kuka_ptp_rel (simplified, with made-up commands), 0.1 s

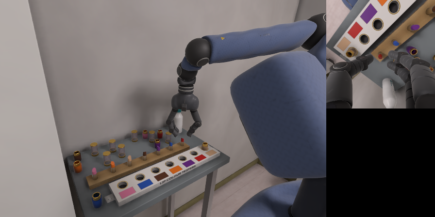R joints 145 32 -113 123 -72 42 126, 561 -105 95, 2 -1 -100, 60 80 0, 34, tips 0 -29 176, 15 28 178, -15 28 178. Torso joints 317. Base. Camera -24 258 469, 85 -39 -37, -41 -91 2

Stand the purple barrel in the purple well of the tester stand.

PTP_REL {A1 -0.80, A2 -2.42, A3 -0.05, A4 -2.37, A5 0.46, A6 0.17, A7 -2.31}
GRIP(34.6)
